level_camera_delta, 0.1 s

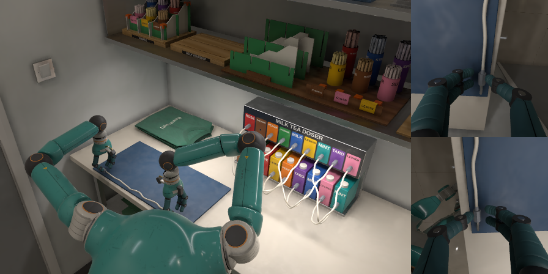R -117 1020 1030, 6 100 -3, 61 -1 79, 20, tips 0 -19 146, 12 17 146, -12 18 147. L -455 1022 1308, -4 100 6, -64 2 -76, 19, tips 0 19 146, 12 -18 146, -12 -18 146. Base. Camera 1060, 0 55 83, 100 0 0

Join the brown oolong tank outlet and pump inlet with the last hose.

R501511500500500500499t500500500i500500500m500500500 L501510501500500500501t500500500i500500500m500499500 B500500500
